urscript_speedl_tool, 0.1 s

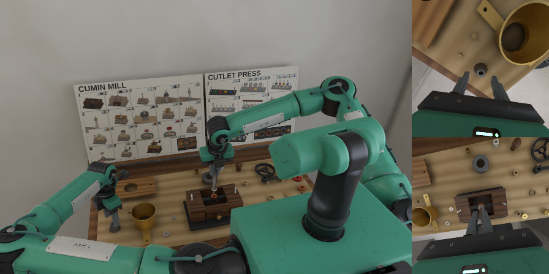R 33 726 878, -4 98 20, 97 0 23, 10. L -335 866 786, 1 100 -2, 69 -2 -72, 52. Camera 932, 0 55 84, 100 0 0

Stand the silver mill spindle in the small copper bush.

speedl(in_tool([-0.003, -0.003, 0.001, 0.00, 0.00, 0.00]), a=5) # right
rq_move(254) # right
speedl(in_tool([0.000, 0.000, 0.000, 0.00, 0.00, 0.00]), a=5) # left
rq_move(134) # left
